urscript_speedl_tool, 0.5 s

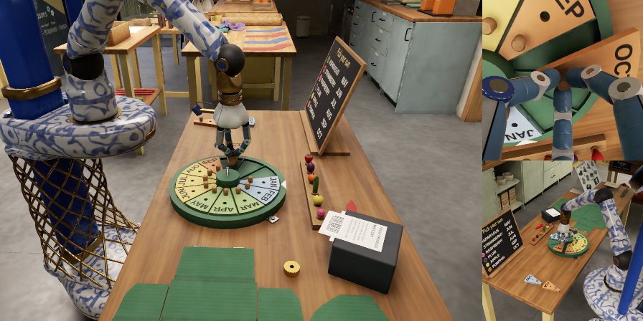R -27 453 841, 1 100 10, 68 -8 73, 7, tips 0 -11 145, 10 6 146, -10 6 146. Base. Camera 527, 0 50 87, 100 0 0

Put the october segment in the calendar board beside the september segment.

speedl(in_tool([-0.017, -0.037, 0.019, -0.01, 0.00, -0.12]), a=5)
rq_move(255)
set_thumb([0.000, 0.000, 0.000])
set_index([0.000, 0.000, 0.000])
set_middle([0.000, 0.000, 0.000])
set_base([0.000, 0.000, 0.000])
